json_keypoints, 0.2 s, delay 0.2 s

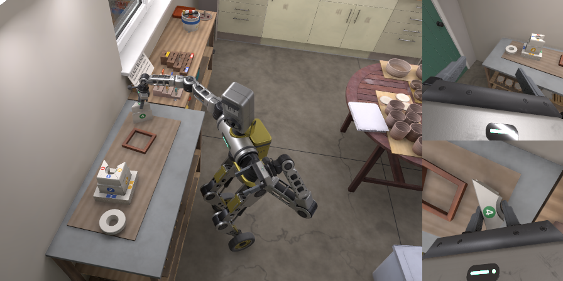R 459 -639 146, 26 1 -96, 4 -100 0, 40. L 183 335 462, 93 -4 -36, -14 -96 -25, 110. Base. Camera 622 980 1613, -26 -60 -75, -94 35 4
{"right": {"points": [427.5, -639.2, 261.9, 457.9, -608.4, 146.0, 460.1, -668.6, 146.2]}, "left": {"points": [71.4, 339.7, 506.0, 173.9, 272.7, 445.8, 192.2, 397.1, 478.8]}, "base": [0.0, 0.0, 0.000]}

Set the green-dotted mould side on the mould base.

{"right": {"points": [427.3, -638.2, 267.8, 457.9, -612.3, 151.9, 459.7, -662.6, 152.1]}}
